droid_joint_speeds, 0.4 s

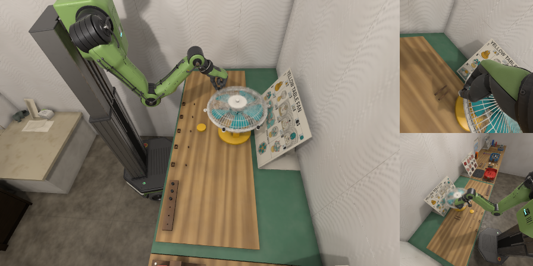R joints 16 -3 116 -96 -7, 524 -136 214, -1 -2 -100, 99 11 -2, 0, tips 17 39 124, 15 61 125, 6 45 62, -10 43 56. Torso joints 868. Base. Camera 362 -919 887, 4 61 -79, 99 -15 -7

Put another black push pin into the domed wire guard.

[-0.01, 0.01, -0.01, 0.02, 0.00, 1.00, -0.003, 0.010, -0.005, 0.001, -0.007, -0.006, 0.000, 0.000, 0.000, 0.000, 0.000, 0.000, 0.000, 0.000, 0.000, 0.000]
